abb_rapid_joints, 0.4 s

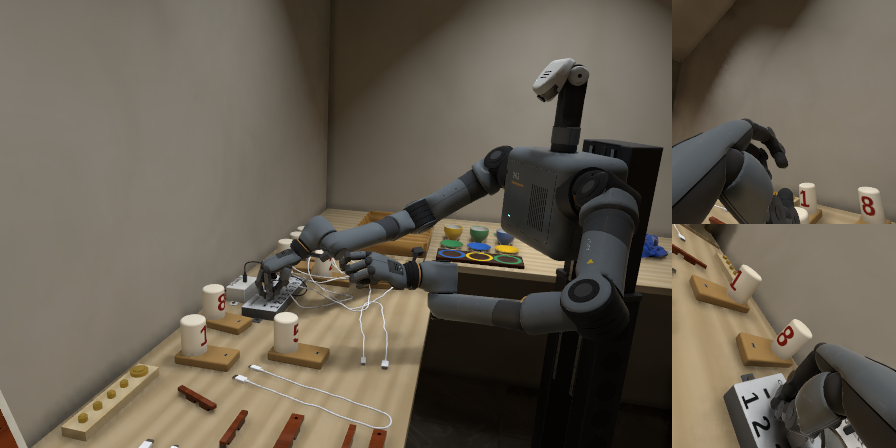R joints 46 26 -42 65 22 -45 34, 769 -142 51, 21 -1 -98, 96 18 20, 0, tips 16 43 122, 24 49 124, 6 57 126, -14 43 56. L joints 35 53 -68 110 -48 -63 142, 607 84 186, 81 -37 -46, -59 -42 -69, 12, tips 17 -26 107, 26 -66 109, 6 -44 75, -13 -41 67. Torso joints 694. Base. Camera 827 1157 607, -17 -95 -26, -98 17 3
T_ROB_R: MoveAbsJ [45.9,26.0,-42.4,64.7,21.7,-45.3,33.8], vmax, fine, tool0;
T_ROB_R: g_MoveTo 0.0;
T_ROB_R: Set_thumb [15.8,43.0,122.1];
T_ROB_R: Set_index [23.6,48.7,124.4];
T_ROB_R: Set_middle [5.6,56.6,125.7];
T_ROB_R: Set_ring [-13.5,42.6,56.3];
T_ROB_L: MoveAbsJ [34.5,53.4,-67.8,109.5,-48.3,-62.7,142.3], vmax, fine, tool0;
T_ROB_L: g_MoveTo 12.3;
T_ROB_L: Set_thumb [17.0,-26.3,107.1];
T_ROB_L: Set_index [25.7,-66.3,109.2];
T_ROB_L: Set_middle [5.6,-43.8,74.9];
T_ROB_L: Set_ring [-13.1,-40.7,66.9];
Set_torso [693.7];
Set_base [0.0,0.0,0.0];

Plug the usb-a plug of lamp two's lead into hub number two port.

T_ROB_R: MoveAbsJ [47.2,25.7,-43.7,61.9,23.6,-44.8,33.6], vmax, fine, tool0;
T_ROB_R: Set_thumb [24.6,84.5,94.7];
T_ROB_R: Set_index [21.7,24.3,110.5];
T_ROB_R: Set_middle [5.6,29.3,109.3];
T_ROB_R: Set_ring [-13.4,42.7,56.2];
T_ROB_L: MoveAbsJ [34.9,52.8,-67.9,108.6,-47.9,-62.3,142.3], vmax, fine, tool0;
T_ROB_L: Set_thumb [16.9,-26.2,107.1];
T_ROB_L: Set_index [26.1,-66.9,109.1];
T_ROB_L: Set_middle [5.6,-44.0,74.9];
T_ROB_L: Set_ring [-13.2,-40.7,66.1];
